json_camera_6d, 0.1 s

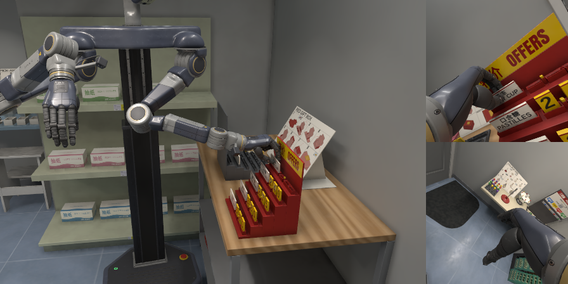R -366 -22 865, -1 94 35, 25 34 -90, 96, tips 15 -12 123, 21 106 124, 4 106 125, -13 107 122, -28 104 102. L 233 64 1253, 62 69 38, -77 63 12, 7, tips 15 -35 124, 24 -57 126, 7 -57 125, -10 -43 56, -22 -42 51. Base. Camera 700, 1 -94 -35
{"right": {"position": [-0.366, -0.022, 0.865], "rotation": [0.967, -0.085, 0.239, 0.253, 0.344, -0.904], "gripper": 0.096, "thumb": [0.015, -0.012, 0.123], "index": [0.021, 0.106, 0.124], "middle": [0.004, 0.106, 0.125], "ring": [-0.013, 0.107, 0.122], "little": [-0.028, 0.104, 0.102]}, "left": {"position": [0.233, 0.064, 1.253], "rotation": [0.155, 0.365, -0.918, -0.768, 0.629, 0.120], "gripper": 0.007, "thumb": [0.015, -0.035, 0.124], "index": [0.024, -0.057, 0.126], "middle": [0.007, -0.057, 0.125], "ring": [-0.010, -0.043, 0.056], "little": [-0.022, -0.042, 0.051]}, "base": [0.000, 0.000, 0.000]}

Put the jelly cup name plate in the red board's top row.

{"right": {"position": [-0.366, -0.022, 0.865], "rotation": [0.967, -0.085, 0.239, 0.253, 0.343, -0.905], "gripper": 0.096, "thumb": [0.015, -0.012, 0.123], "index": [0.021, 0.106, 0.124], "middle": [0.004, 0.106, 0.125], "ring": [-0.013, 0.107, 0.122], "little": [-0.028, 0.104, 0.102]}, "left": {"position": [0.233, 0.062, 1.253], "rotation": [0.155, 0.365, -0.918, -0.766, 0.631, 0.121], "gripper": 0.021, "thumb": [0.015, -0.028, 0.124], "index": [0.024, -0.065, 0.125], "middle": [0.007, -0.066, 0.125], "ring": [-0.010, -0.043, 0.059], "little": [-0.022, -0.041, 0.053]}, "base": [0.000, 0.000, 0.000]}
